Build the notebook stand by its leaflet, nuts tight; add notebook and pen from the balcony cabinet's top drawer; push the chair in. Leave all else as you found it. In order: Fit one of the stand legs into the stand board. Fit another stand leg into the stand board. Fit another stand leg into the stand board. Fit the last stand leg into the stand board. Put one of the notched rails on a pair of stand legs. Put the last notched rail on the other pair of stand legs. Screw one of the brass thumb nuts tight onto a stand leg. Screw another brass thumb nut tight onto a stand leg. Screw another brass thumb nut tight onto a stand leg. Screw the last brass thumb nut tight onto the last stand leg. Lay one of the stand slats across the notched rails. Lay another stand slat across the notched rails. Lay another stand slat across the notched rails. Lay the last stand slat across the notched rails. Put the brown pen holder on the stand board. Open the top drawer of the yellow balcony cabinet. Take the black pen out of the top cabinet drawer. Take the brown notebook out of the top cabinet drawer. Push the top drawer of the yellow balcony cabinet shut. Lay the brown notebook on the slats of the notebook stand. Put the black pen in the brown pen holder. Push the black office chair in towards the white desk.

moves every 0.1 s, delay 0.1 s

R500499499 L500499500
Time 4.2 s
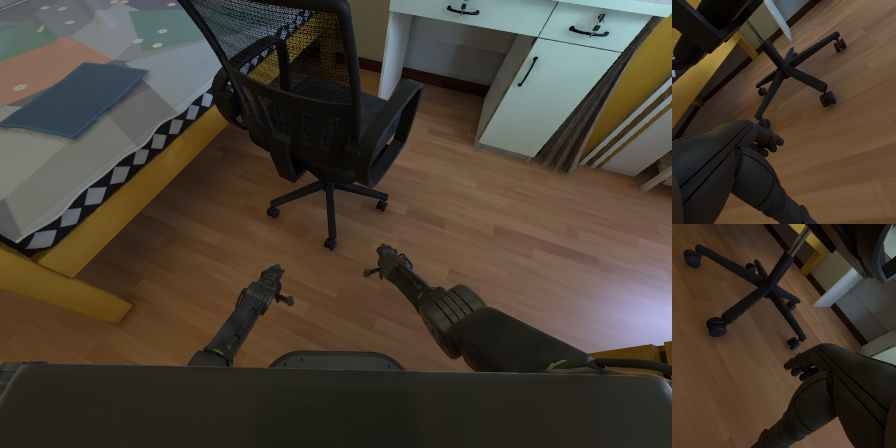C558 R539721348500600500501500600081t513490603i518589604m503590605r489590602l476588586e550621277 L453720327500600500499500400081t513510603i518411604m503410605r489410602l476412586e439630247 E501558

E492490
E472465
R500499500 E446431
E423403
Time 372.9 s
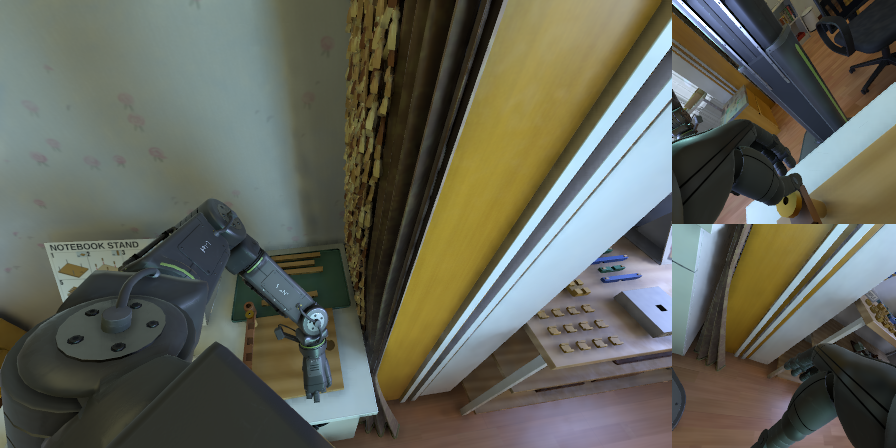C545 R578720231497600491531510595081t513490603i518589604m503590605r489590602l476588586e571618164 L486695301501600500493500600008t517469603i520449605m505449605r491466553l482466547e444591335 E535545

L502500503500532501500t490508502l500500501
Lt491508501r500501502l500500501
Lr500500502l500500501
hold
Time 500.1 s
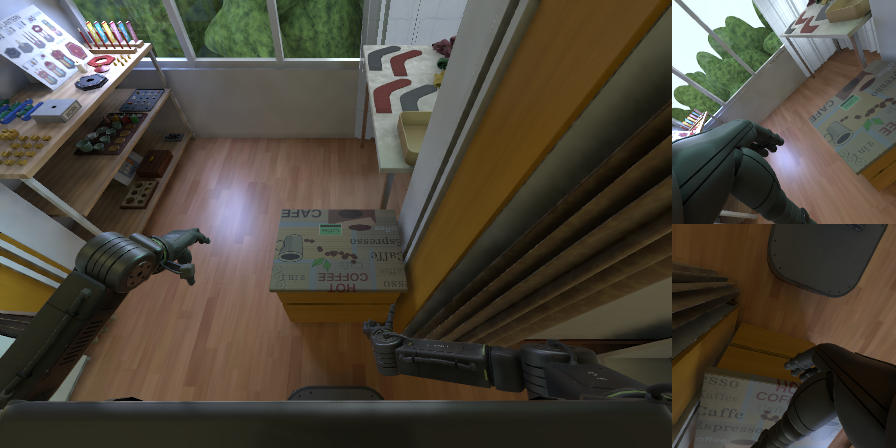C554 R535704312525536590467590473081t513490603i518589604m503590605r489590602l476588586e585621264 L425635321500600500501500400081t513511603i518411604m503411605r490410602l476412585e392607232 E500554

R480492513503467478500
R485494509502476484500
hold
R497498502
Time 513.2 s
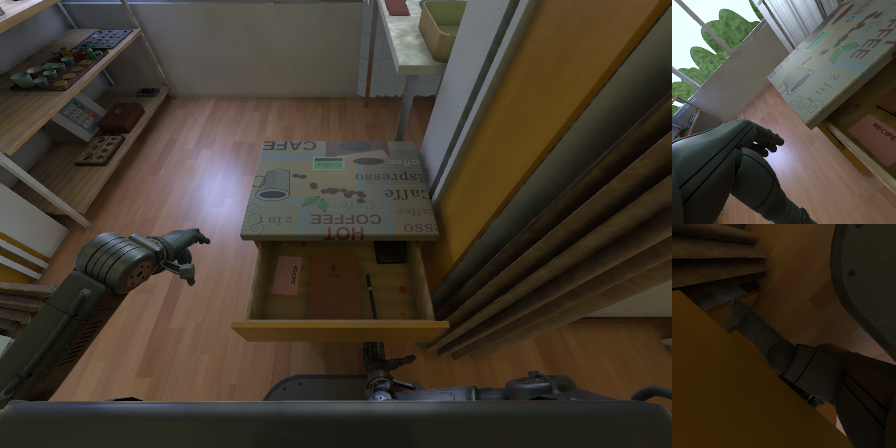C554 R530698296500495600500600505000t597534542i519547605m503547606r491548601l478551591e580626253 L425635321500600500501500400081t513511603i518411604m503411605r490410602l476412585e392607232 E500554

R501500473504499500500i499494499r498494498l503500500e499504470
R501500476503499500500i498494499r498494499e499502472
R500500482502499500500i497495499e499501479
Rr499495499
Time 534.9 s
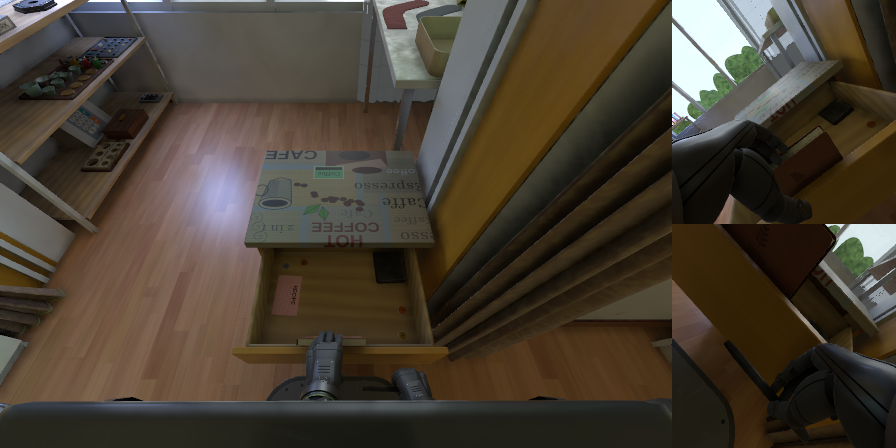C554 R537687266500600500485500599006t513529605i521548606m505545606r491536547l481535543e565606183 L500653275509597521500521402053t513495604i518425605m503433606r490424602l477425592e434620199 E500554

Lm500495500
Li500499500
Lm500497500
L500501501500500499500r499500500
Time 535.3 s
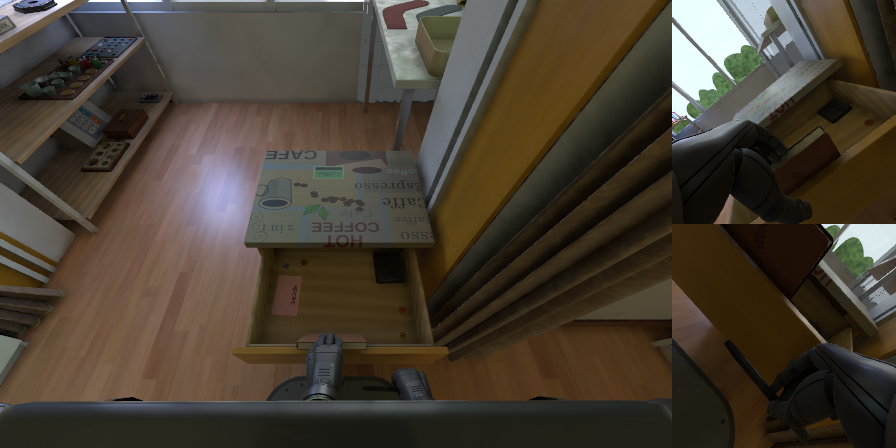C554 R537687266500600500485500599006t514529605i521548606m505545606r491536547l481535543e565606183 L500654274509598520500520402054t513495604i517428605m503428605r490427602l477425592e434619199 E500554

Lm500498500r500498500
L500498501t500494500i500505500m500505500r500505500l500505500
L500493501
L499490504500500502500i500505500l500504500
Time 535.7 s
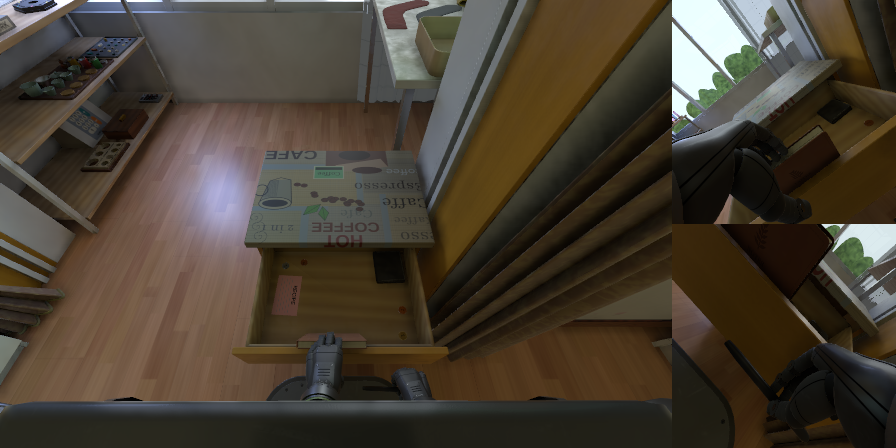C554 R537687266500600500485500599006t514529605i521548606m505545606r491536547l481535543e565605183 L500653274510597520500520402051t513493604i517429605m503429605r489429602l477428592e434619199 E500554

L497492509501499505500t500497500i500502500m500501500l500502500
L495500516501498507500t500492500i500504500m500502500
L494510521502498508500t500499500i500501500m500501500
L495519522501498507500t500493500i500504500m500503500
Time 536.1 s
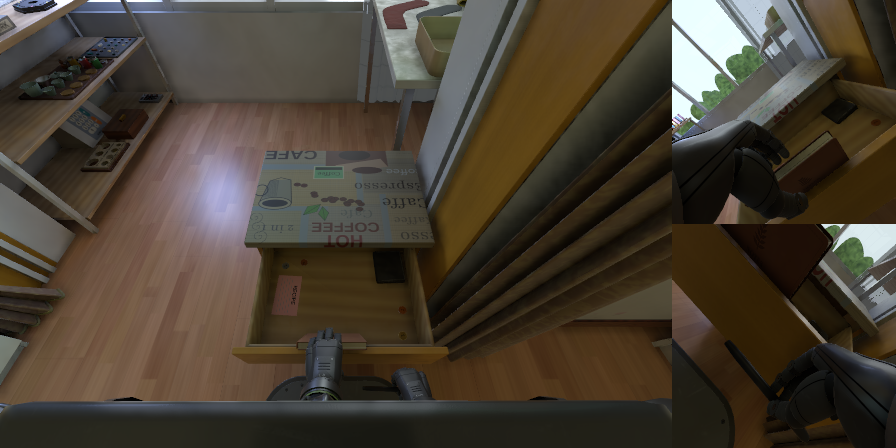C554 R537687266500600500485500599006t514529605i521548606m505545606r491536547l481535543e565606183 L499652277505598521500521402041t513486604i517434605m503432605r490433602l477431592e436620200 E500554

L497525520t500502500i501499500m500501500
L499527517
L500527514e499507515
L501526512
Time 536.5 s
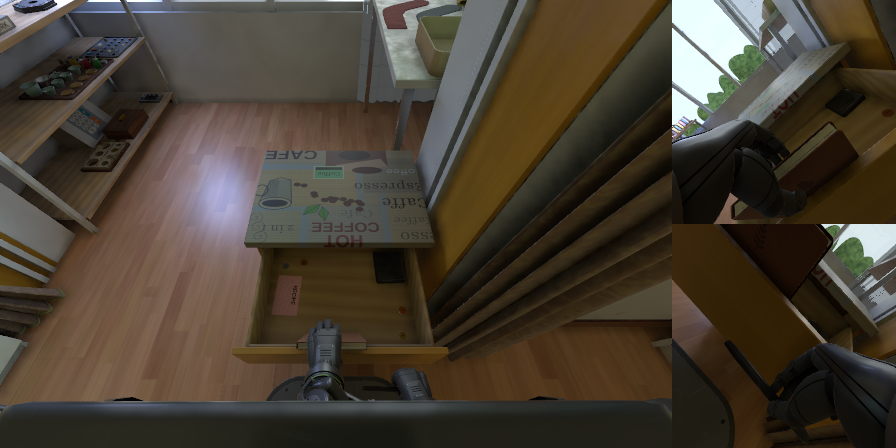C554 R537687265500600500485500599006t514529605i521548606m505545606r491536547l481535543e565606183 L498659283500598522501522402040t513486604i518433605m503434605r490433602l477431592e438623204 E500554

L501526510
L500521508
hold
L500506502
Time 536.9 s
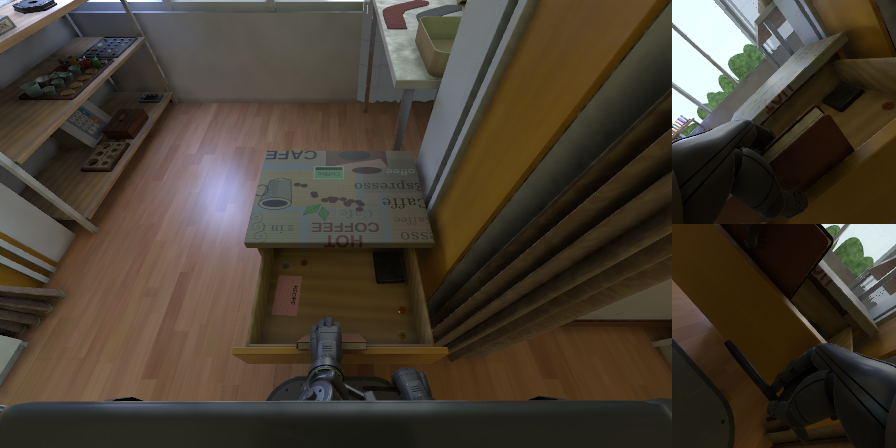C554 R537687265500600500485500599006t514529605i521548606m505545606r491536547l481535543e565606183 L499667286500598522501522402041t513487604i518433605m503434605r490433602l477431592e438625208 E500554

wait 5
L500500501
hold
hold
Lt500495500i500505500m500505500r500505500l500504500
hold
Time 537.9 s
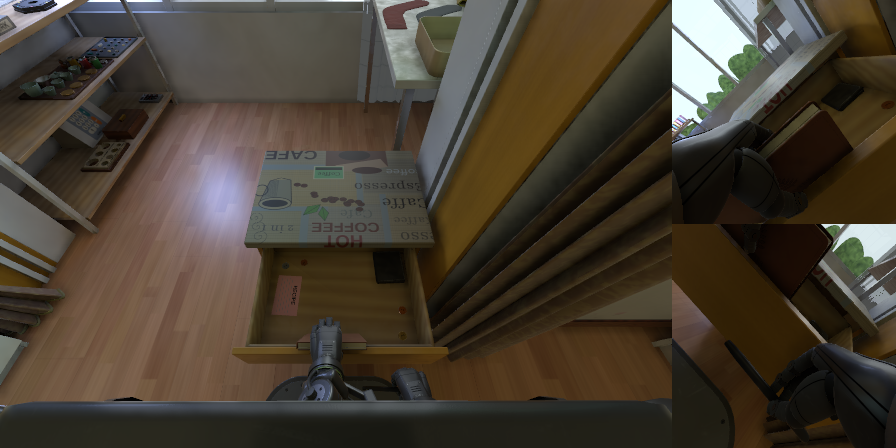C554 R537687265500600500485500599006t514529605i521548606m505545606r491536547l481535543e565606183 L499668287500598522501522402041t513487604i518433605m503434605r490433602l477431592e438625208 E500554

Li500505500m500505500r500505500l500504500
Lt500496500i500505500m500505500r500505500l500504500
Lt500496500i500505500m500505500r500505500l500504500
Li500505500m500505500r500505500l500504500
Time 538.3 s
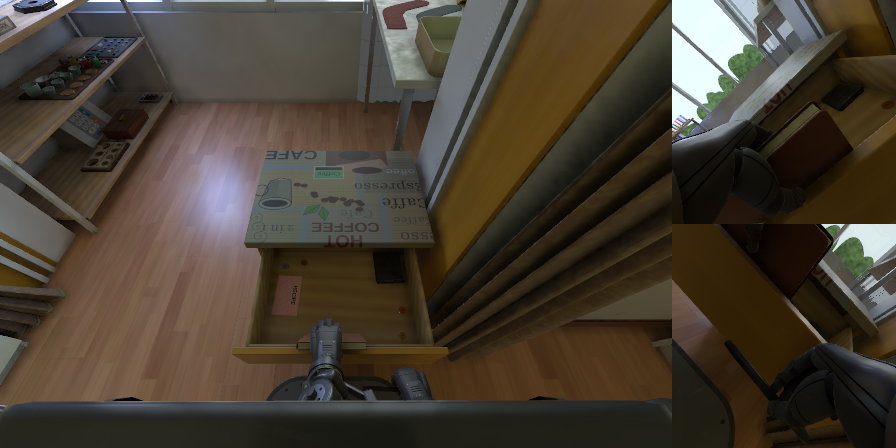C554 R537687265500600500485500599006t514529605i521548606m505545606r491536547l481535543e565606183 L499668287500598522501522402031t513482604i518439605m503440605r490438602l477436592e438625208 E500554

Lt500496500i500505500m500505500r500505500l500504500
Lt499496500i500505500m500505500r500505500l500504500
Lt499496500i500505500m500505500r500505500l500505500
Lt500496500i500505500m500505500r500505500l500505500
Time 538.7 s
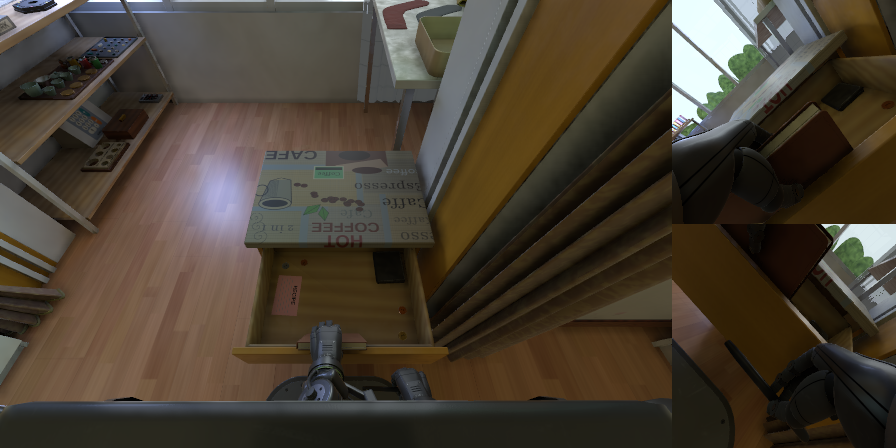C554 R537687265500600500485500599006t514529605i521548606m505545606r491536547l481535543e565606183 L499668287500598522501522402020t513478605i518445605m503446605r490445602l477441592e438625208 E500554

Lt500496500i500505500m500505500r500505500l500505500
Lt500501500i500505500m500503500r500505500l500505500
Lt500498499i500501499m500501499r500506500l500506500
Lt501485495i499507497m500504497r500502499l500507500
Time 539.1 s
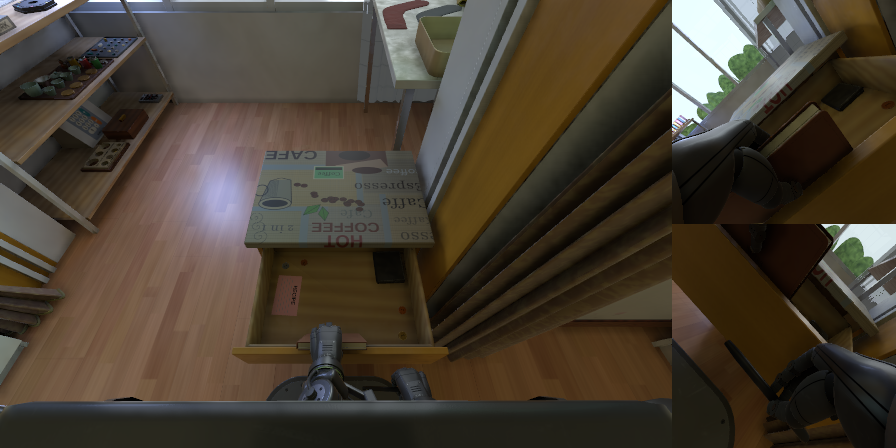C554 R537687265500600500485500599006t514529605i521548606m505545606r491536547l481535543e565606183 L499668287500598522501522402014t512476605i518450606m503450606r489450603l477447592e438625208 E500554

Ri499495499 Lt503472489i499512495m501507497r500504498
L500500500t505465483i499517493m501510496r501506497
L500500500500500500500r501505498l501503499
Li498517492
